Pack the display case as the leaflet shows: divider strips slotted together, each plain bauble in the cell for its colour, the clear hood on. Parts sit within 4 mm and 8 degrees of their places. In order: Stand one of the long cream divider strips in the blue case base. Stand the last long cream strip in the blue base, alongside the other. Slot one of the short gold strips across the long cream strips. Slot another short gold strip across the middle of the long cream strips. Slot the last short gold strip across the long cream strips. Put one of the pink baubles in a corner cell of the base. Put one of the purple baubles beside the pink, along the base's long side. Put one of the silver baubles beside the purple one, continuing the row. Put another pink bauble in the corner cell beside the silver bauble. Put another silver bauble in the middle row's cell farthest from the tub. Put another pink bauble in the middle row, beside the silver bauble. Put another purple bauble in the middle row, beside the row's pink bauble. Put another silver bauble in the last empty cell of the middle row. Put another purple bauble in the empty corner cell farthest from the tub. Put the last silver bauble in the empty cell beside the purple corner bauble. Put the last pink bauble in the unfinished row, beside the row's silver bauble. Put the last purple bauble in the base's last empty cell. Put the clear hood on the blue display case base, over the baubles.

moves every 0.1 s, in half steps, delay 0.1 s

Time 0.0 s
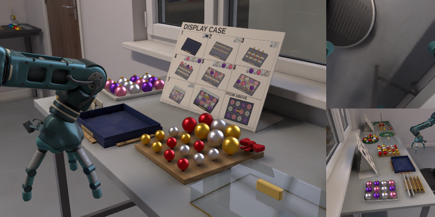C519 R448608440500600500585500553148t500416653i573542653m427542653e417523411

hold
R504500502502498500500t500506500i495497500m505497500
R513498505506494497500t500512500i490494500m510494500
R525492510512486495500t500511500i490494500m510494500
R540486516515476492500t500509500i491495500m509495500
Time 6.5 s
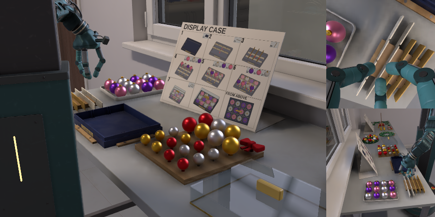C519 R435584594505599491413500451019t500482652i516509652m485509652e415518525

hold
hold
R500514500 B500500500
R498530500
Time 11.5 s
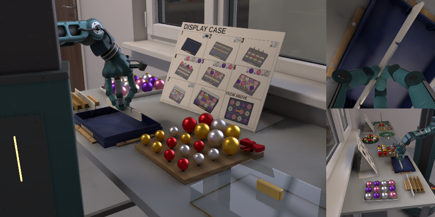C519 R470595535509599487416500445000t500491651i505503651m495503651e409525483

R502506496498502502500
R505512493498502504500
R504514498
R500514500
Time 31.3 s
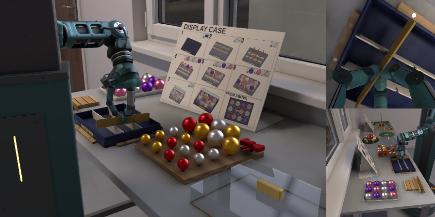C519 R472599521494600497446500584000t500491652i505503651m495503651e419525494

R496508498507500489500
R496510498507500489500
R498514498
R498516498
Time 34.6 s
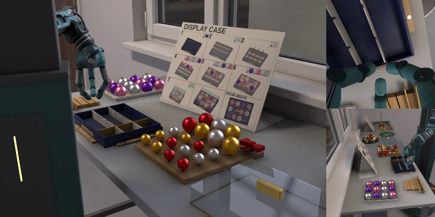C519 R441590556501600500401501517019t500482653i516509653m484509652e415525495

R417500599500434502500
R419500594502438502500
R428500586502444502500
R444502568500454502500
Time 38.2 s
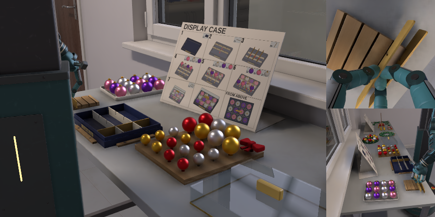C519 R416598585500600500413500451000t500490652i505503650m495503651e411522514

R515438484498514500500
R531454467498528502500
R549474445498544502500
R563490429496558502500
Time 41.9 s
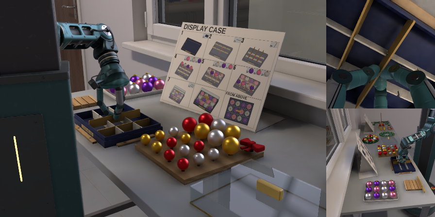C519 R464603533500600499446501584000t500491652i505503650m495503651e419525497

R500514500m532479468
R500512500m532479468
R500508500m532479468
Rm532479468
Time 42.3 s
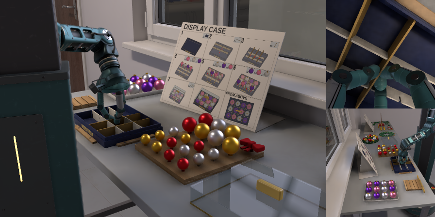C519 R464605533500600499446501584000t500491652i505503650m495503651e420525497

Rm532479468
Rm532479468
Rt501531476m532479468
Rt500517490i481489486m518488486
R500504500502500500500t500500501i499500500m501500500
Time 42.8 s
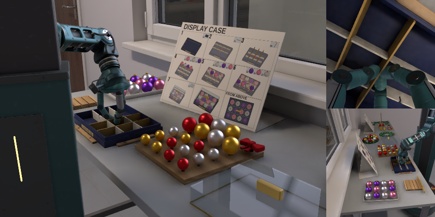C519 R464605533500600499447501584000t500490652i505503650m495503651e420525497

Rt500499500i501500500m499500500
Rt500499500i501501500m499501500
R500504498t500499499i501501499m499501499
Rt500498499i502501499m498501499
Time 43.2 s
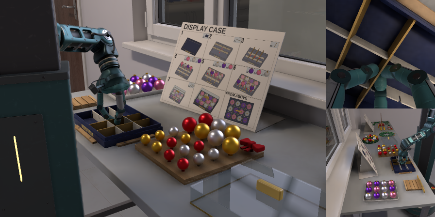C519 R464605533500600500447500584003t500487652i507504650m493504652e419525497

Ri502501500m498501500
Rm497502500
R500492498t500497500i506504502m491505501
R500476500i509505503m489506502
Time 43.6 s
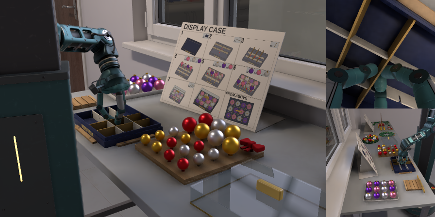C519 R464604533500600500447500585008t500485652i509505650m490506651e419525497

R498456502500498500500t500497501
R494438505500496500500i503502501m498501501
R481440516500486500500
R461460534500470500500
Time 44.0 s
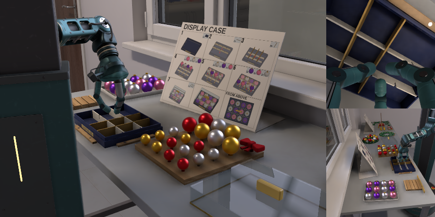C519 R463593534501600500442500582020t500482653i515509652m484509653e417526494

R443480552498454502500
R430492565498442502500
R423498574500436500500
R419502576502434502500
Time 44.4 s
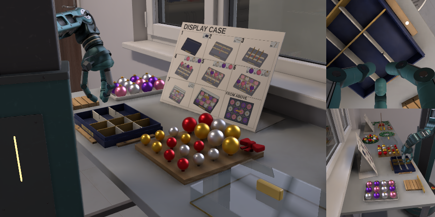C519 R448590547501600499415501552019t500482653i515509652m484509652e416526494

R417502577502434502500
R417500577502434502500
R417500579500432502500
R417500579500432502500
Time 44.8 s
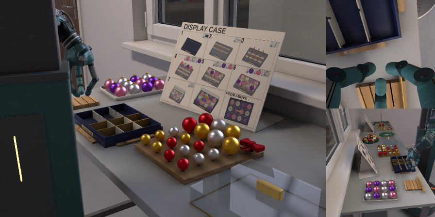C519 R430590564501600499400501505019t500482653i515509652m484509652e414525500

R421500574500436502500
R426500570502440502500
R437502558502448502500
R454506543500462502500
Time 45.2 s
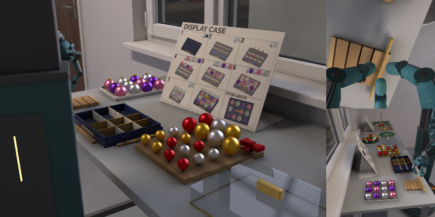C519 R414591578501600499408501461019t500482653i515509652m484509652e411524508

R473514527500476502500
R485526514502488502500
R495526507502496502500
hold
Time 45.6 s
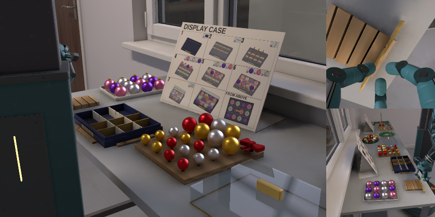C519 R410595582500600500413500451019t500482653i515509652m484509652e409523511

hold
hold
R500518498
R500536498
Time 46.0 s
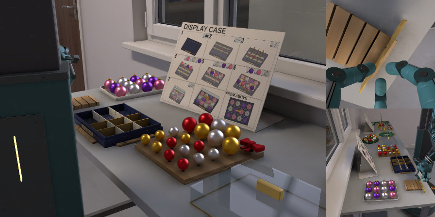C519 R410597582500600500413500451019t500482653i515509652m484509652e409523511

R500542500
R500536500
R500520500
R500506500
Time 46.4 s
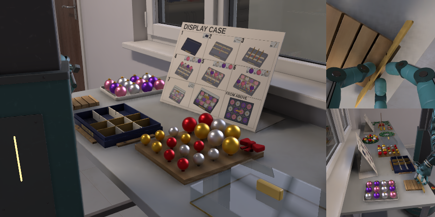C519 R410604582500600500413500451019t500482653i515509652m484509652e409522514

hold
hold
Rt500505500i496498500m504497500
hold
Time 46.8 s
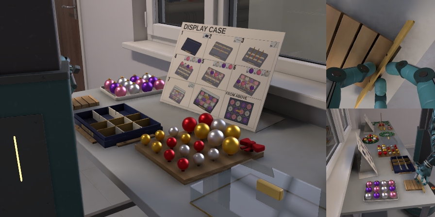C519 R410604582500600500413500451017t500483653i515509652m485509653e409522514

Rt500505500i496498500m505497500
Rt500505500i496498500m505497500
Rt500505500i496498500m505497500
Rt500501500i496498500m505497500
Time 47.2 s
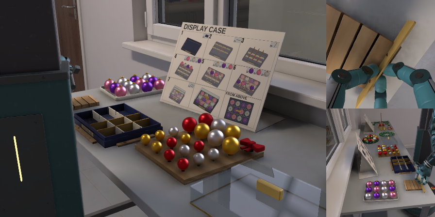C519 R410604582500600500413500451006t500489653i510506653m490506653e409522514

Ri499500500m506497499
Rt500509496i492495495m510494494
Rt500522488i477487483m523486481
Rt500532478i467481469m533481467
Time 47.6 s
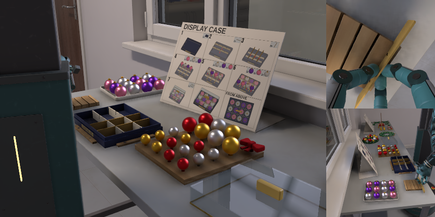C519 R410604582500600500413500451000t500490653i507504651m494503652e409522514

R500490500t500533475i467481467m535480464
R500474500i467481467
R502454498t500532476
R504436498500502500500
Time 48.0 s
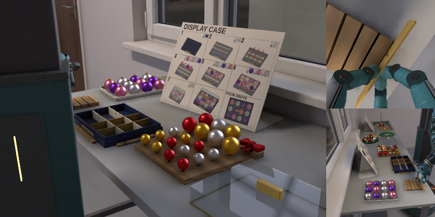C519 R410599582500600500413500451000t500491652i506503650m495503651e409523511

R513438489500514500500
R530454475500530498500
R549472463502544498500
R562488452502556498500
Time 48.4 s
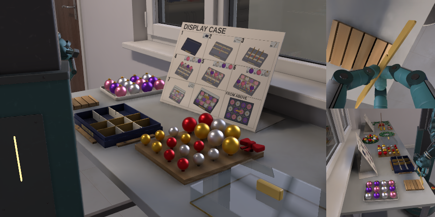C519 R416588577501600501405501469000t500491652i506503650m495503651e411524506

R569498443502564496500
R569500443504568496500
R569500443504568498500
R569500443504566498500
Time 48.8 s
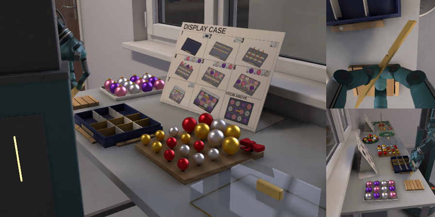C519 R431588565503600503402503519000t500491652i506503650m495503651e414525501

R569502443504566498500
R569500445504566498500
R567500445504562498500
R563500448504558498500
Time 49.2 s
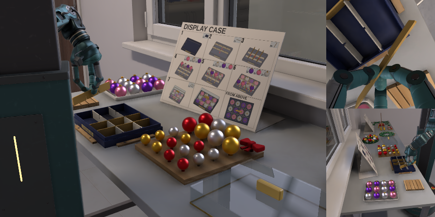C519 R446588553506600505422502563000t500491652i506503650m495503651e416525497

R554506456504552498500
R539514468504538498500
R524524480502524500500
R511532491500510500500
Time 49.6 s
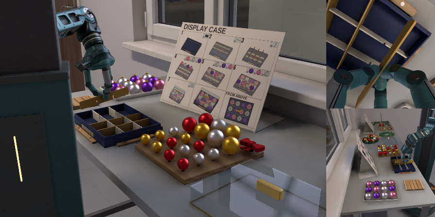C519 R456591545507600506445499583000t500491652i506503650m495503651e417525496

R504528498
R500514500
hold
hold
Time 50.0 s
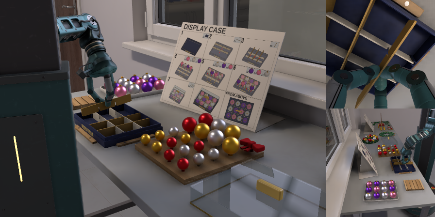C519 R456595545508600505445500584000t500491652i506503650m495503651e417525497

hold
R500508500500502498500
R500516502498502496500
R500518502
R500514500500500500500
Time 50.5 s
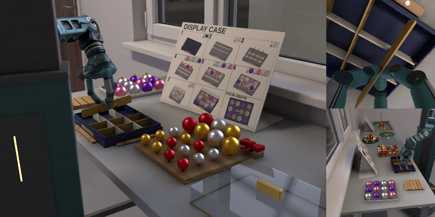C519 R456597545510599504446502584000t500491652i506503650m495503651e418525498

R500510498
hold
R498502496
hold
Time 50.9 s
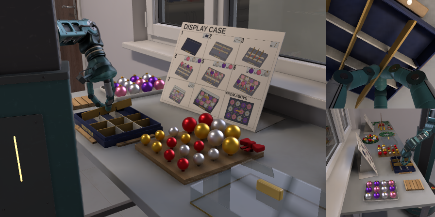C519 R456599545509599505446501584000t500491652i506503650m495503651e418525498

R498504500496500504500
R500506502495500509500
R504506502493500511500
R504508502493500511500
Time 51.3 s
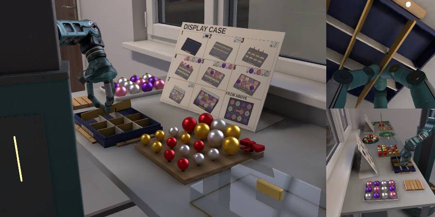C519 R456600545505600502446501584000t500491652i506503650m495503651e419525501

R502512502497500506500
R500516502
R500518500
R500516500
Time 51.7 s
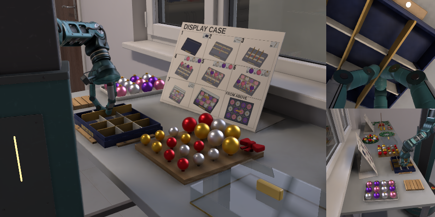C519 R456603545501600499446501584000t500491652i506503650m495503651e420524503

R500512500
R500510502
hold
R500502500
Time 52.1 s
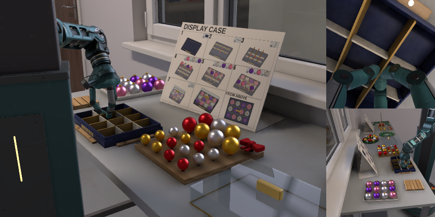C519 R456605545501600499446501584000t500491652i506503650m495503651e421524504

hold
hold
Rt500517490i481489486m520489485
Rt500501500i499500500m501500500
Rt500499500i501500500m499500500
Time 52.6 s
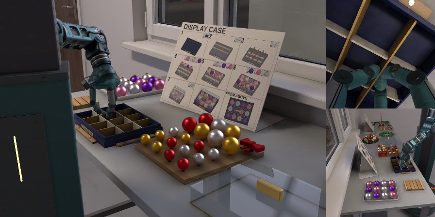C519 R456605545501600500446501584000t500490652i506503650m494503651e421524504

Rt500499500i501501500m499501500
Rt500499499i501501499m499501499
Rt500498499i502501499m498501499
Rt500498499i503502500m497502500
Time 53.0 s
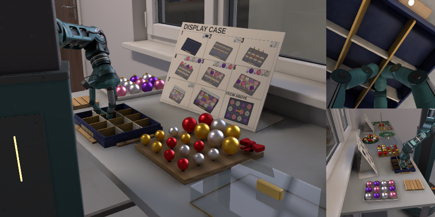C519 R456605545502600500446501584003t500487653i507504650m493504651e421524504

Rt500498499
R500498500t500499500m496502501
R500488500i504502501
R502474500500498500500t500501500m496502501
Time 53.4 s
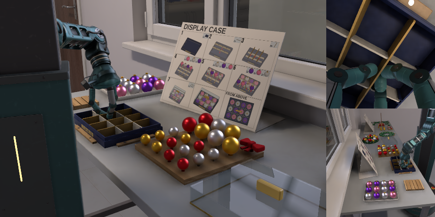C519 R456605545501600500446501584007t500485652i509505650m491505651e421524503

R502456500500490500500i501501501
R500442498500482502500t500500501i501500501
R498442500500474500500i501501502
R498446500500470500500t500499500
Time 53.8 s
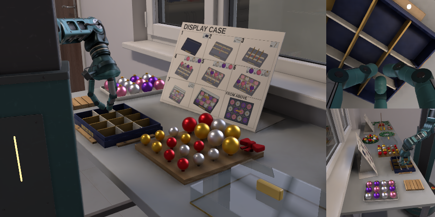C519 R457594545501600500438500579011t500485653i512507651m488507652e418525499

R500460500500474500500m499501501
R502474500500484500500
R502488500500492500500
hold
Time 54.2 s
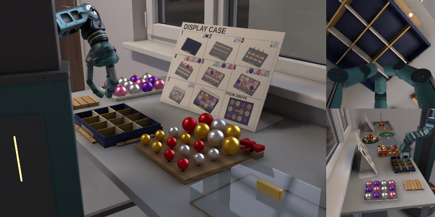C519 R457587545501600500426501568013t500485652i512507652m487507653e417525496

hold
Ri501500500
Rt500490504i509505503m491505503
Rt500468507i528516506m472516506
Rt500446503i547527503m453527503
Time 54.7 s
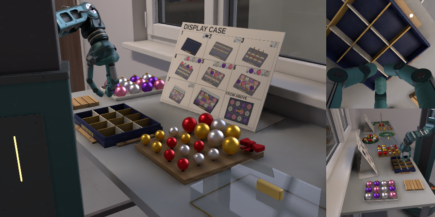C519 R457587545501600500426501567024t500479655i517510654m483510654e417525496

Rt500446497i550529497m450529497
Rt500463494i536521494m465520494
Rt500481495
hold
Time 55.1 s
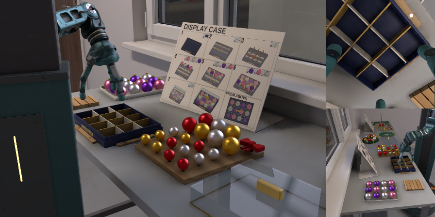C519 R457587545501600500426501567144t500419654i570540654m431540654e417525496

Ri502501499
Rt500500499m499501499
Rt500501500 B500500501
B500500510
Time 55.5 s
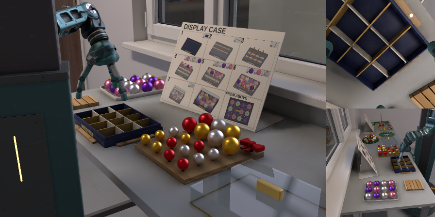C519 R457587545501600500426501567148t500415652i573542653m428542653e417525496

B500500526
R498500500 B500500544
R496500500 B500500556
B500500563
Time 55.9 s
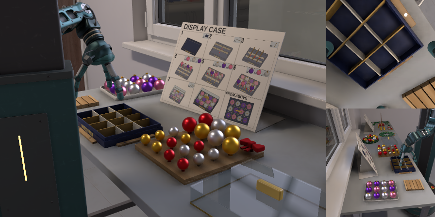C519 R449587548501600501420500560148t500416653i573542653m427542652e414525496

B500500564
B500500558
B500500545
B500500529
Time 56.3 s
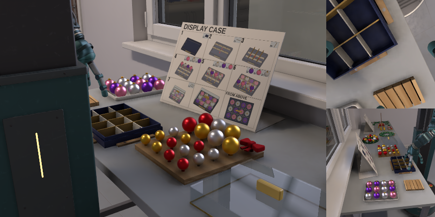C519 R434587552501600501410501545148t500416653i573542653m427542652e410525494

B501500511
R502500500 B508500501
B521500498
B535500499
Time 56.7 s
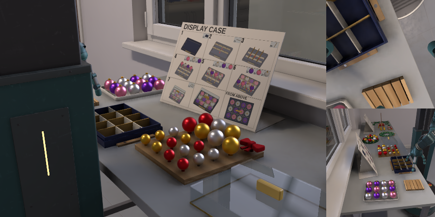C519 R431586554501600501409500541148t500416653i573542653m427542652e407525498

B547500499
R495502511498500498500 B555500499
R497502506 B560500500
B561500500
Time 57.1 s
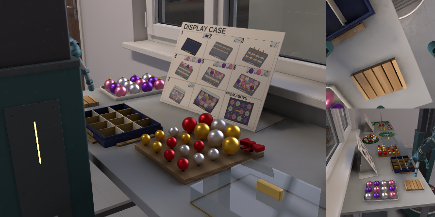C519 R420586573501600500409501541148t500416653i573542653m427542652e395525517

B558500500
B551500500
B542500500
B531500500
